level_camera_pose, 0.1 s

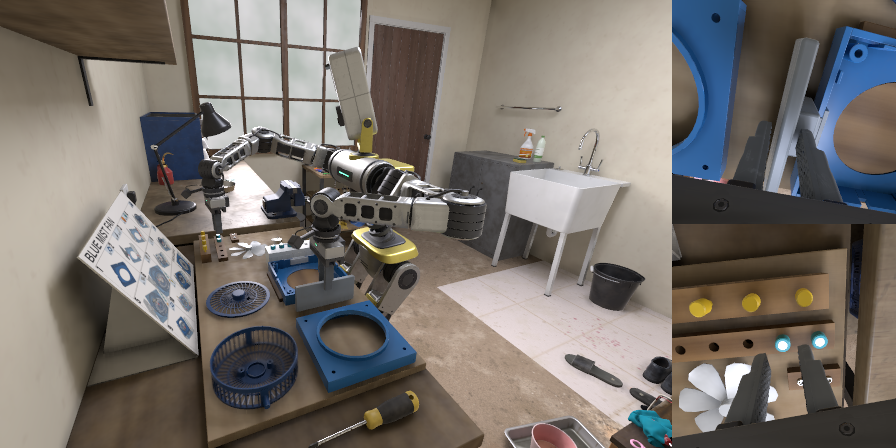R -402 431 1036, 1 100 0, -52 0 85, 26. L -13 427 696, 1 100 1, -40 0 92, 24. Base. Camera 514, 1 36 93, 100 -3 0
R400608509501600500448500585026 L497607424501600501460500592024 B500500500

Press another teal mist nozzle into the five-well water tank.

R400608509500600500448500585026 L497607424501600500460500592024
